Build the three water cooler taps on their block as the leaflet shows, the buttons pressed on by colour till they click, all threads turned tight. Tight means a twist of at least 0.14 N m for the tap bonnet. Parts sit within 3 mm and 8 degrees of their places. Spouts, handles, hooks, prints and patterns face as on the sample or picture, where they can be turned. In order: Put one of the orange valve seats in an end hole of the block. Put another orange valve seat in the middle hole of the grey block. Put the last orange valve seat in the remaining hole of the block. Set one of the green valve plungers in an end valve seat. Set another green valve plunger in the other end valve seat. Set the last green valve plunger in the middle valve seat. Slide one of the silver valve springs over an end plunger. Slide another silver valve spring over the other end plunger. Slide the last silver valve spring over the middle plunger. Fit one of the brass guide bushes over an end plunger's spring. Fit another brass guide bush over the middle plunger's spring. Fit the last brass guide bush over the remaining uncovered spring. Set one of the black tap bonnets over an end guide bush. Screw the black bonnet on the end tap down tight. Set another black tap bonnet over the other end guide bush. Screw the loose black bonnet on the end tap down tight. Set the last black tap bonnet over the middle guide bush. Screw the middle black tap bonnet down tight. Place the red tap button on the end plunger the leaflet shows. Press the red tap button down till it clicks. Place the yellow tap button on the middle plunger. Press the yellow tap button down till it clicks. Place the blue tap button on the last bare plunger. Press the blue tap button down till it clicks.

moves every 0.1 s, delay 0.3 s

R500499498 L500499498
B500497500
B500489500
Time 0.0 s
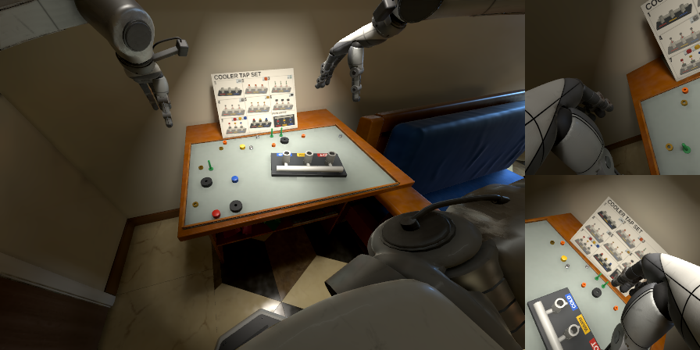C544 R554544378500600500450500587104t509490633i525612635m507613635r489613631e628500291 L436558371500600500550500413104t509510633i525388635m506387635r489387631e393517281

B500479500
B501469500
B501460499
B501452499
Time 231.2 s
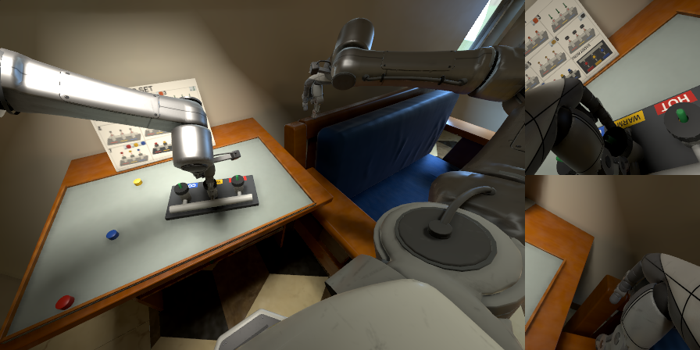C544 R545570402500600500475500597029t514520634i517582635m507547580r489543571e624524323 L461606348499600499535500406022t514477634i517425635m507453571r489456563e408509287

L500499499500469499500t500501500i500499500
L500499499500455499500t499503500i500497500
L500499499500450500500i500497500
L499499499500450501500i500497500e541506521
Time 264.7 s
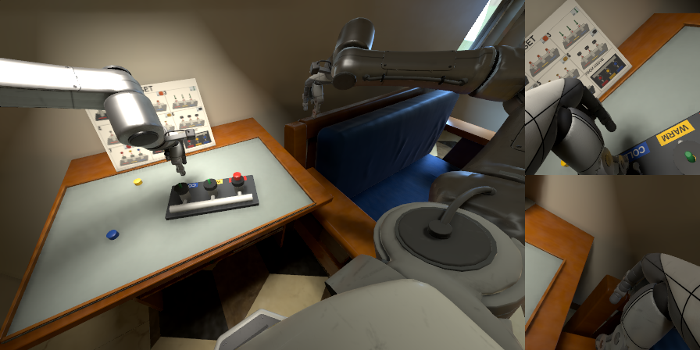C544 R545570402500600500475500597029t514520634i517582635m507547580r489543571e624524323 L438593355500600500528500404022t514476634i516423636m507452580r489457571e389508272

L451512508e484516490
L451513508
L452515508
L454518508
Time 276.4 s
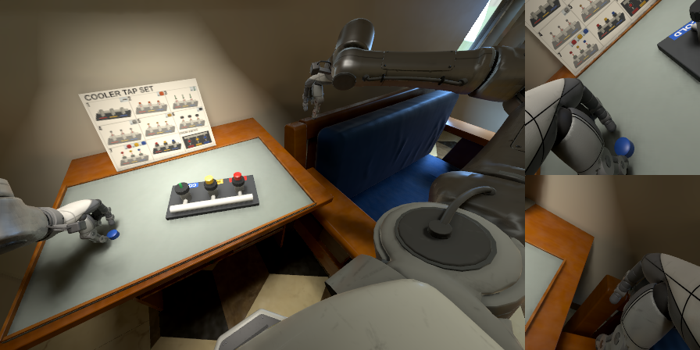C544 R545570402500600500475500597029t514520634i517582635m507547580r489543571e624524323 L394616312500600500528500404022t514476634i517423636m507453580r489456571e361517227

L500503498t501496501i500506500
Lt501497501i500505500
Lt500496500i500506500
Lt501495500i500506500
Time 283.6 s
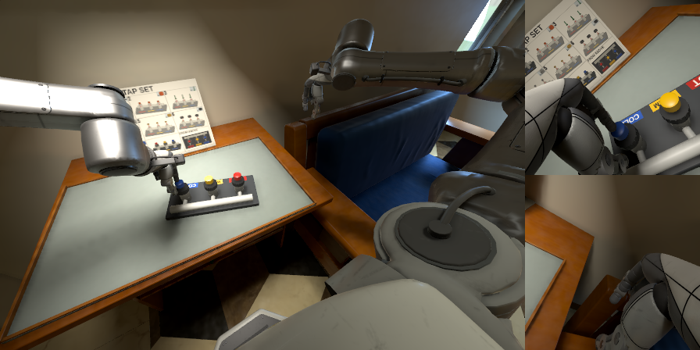C544 R545571402500600500475500597029t514520634i517582635m507547580r489543571e624524323 L440595337500600501528501404020t514474634i516422636m507453580r489456571e386504266

L499497498
L500489495
L500478490t500502500i500498500
L501467481t499506500i500495500
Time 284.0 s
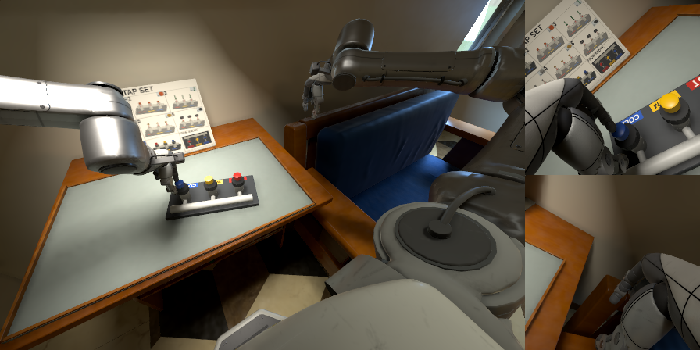C544 R545571402500600500475500597029t514520634i517582635m507547580r489543571e624524323 L440595337500600500528500404019t514474634i517424635m507453580r489456571e386503266

L501460473t499509500i500491500e498476472
L502458469t498510500i499490500
L502462468t498511500i499489500
L501477474t499509500i500491500
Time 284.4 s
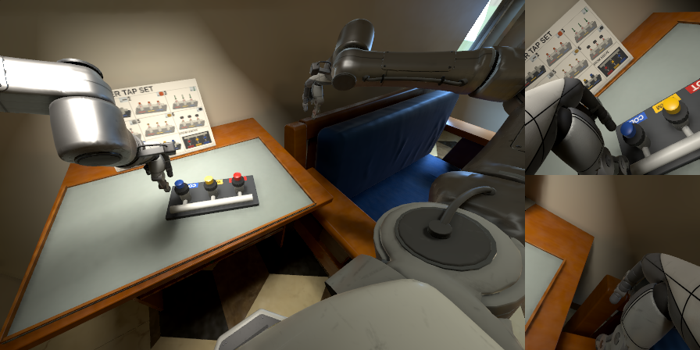C544 R545571402500600500475500597029t514520634i517582635m507547580r489543571e624524323 L440584331500600501528501404024t514478634i517421635m507453580r489456571e385498260

L500491481499500500500t499506500
L500498489
L500499496
hold
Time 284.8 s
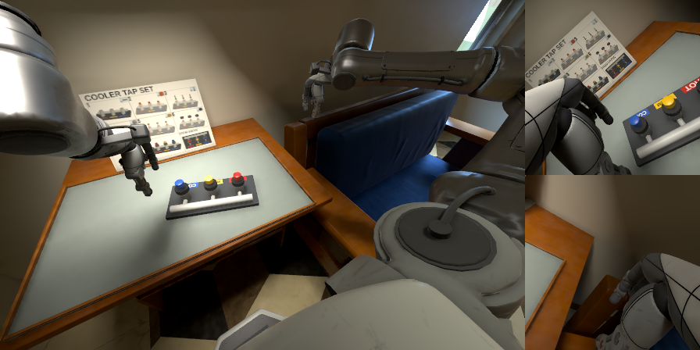C544 R545570402500600500475500597029t514520634i517582635m507547580r489543571e624524324 L441571320500600501528501404043t512490634i516408635m507453580r489456571e383490247

hold
hold
hold
hold
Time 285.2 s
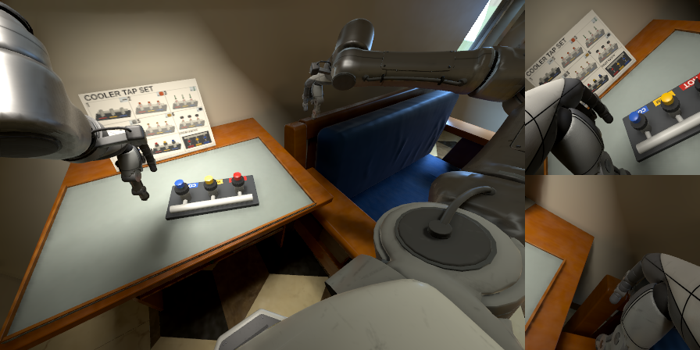C544 R545571402500600500475500597029t514520634i517582635m507547580r489543571e624524323 L441571318500600500528500404046t512492634i516407635m507453580r489456571e383489245

hold
hold
hold
hold
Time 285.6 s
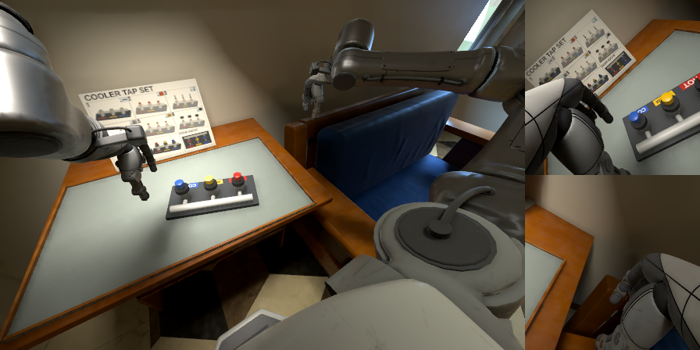C544 R545571402500600500475500597029t514520634i517582635m507547580r489543571e624524323 L441571318500600500528500404046t512492634i516407635m507453580r489456571e383489245

done
